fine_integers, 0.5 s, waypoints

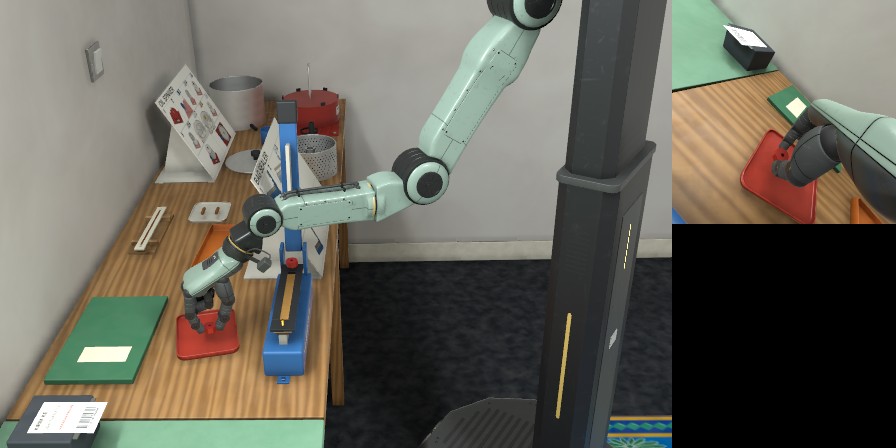R 491 565 57, 3 3 -100, 65 76 4, 9, tips 19 36 148, 21 74 150, 8 54 76, -14 51 67. Base. Camera -496 1413 941, 54 -71 -46, -81 -59 -4
49139,56489,5656,10891,29292,541,867,1929,3646,14837,2088,7449,14994,827,5396,7609,-1363,5137,6741,0,0,0

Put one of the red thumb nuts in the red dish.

49352,56741,2316,10802,29335,538,0,2126,5422,14303,2385,5590,14388,820,5320,7669,-1360,5098,6762,4,0,5
